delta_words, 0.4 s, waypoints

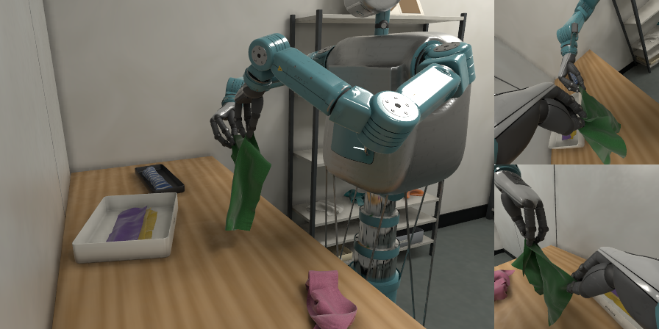R -48 249 1064, 30 78 -54, -80 -10 -60, 0, tips 15 41 125, 22 49 125, 4 48 125. L 1 194 935, -2 100 2, 52 3 -85, 0, tips 13 -43 123, 24 -53 125, 5 -55 125. Base. Camera 532, -1 29 96, 100 2 0

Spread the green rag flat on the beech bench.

R left 15 up 26 near 3 tipaway 6 cw 1 tipleft 7t503529488i497481491m501492496 L left 7 down 10 near 14 tipnear 1 cw 10 tipright 1t505478490i496514493m500508496 B500500500
